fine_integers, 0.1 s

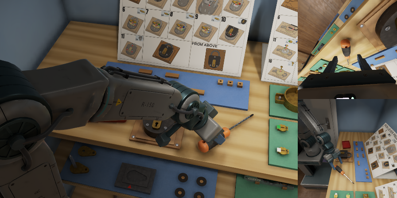R 394 -256 914, 38 -32 -87, 65 76 0, 62. Camera -93 -257 1584, 63 21 -75, 25 -97 -6
39354,-25624,91403,9093,24817,-2474,6234

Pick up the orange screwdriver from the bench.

39335,-25718,90798,9091,24816,-2482,6234
